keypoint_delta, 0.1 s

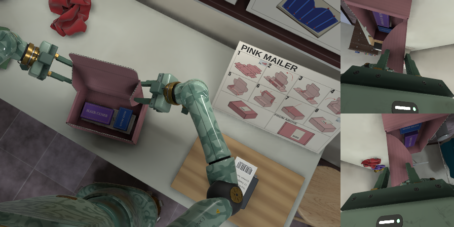R -108 954 311, -79 57 22, -27 -1 -96, 46. L -335 954 376, 78 58 -22, 28 0 96, 42. Base. Camera 1135, -1 97 24, 100 1 0

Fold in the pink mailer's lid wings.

R484500506498501495501501505 L517500497500500495502500504 B500500500
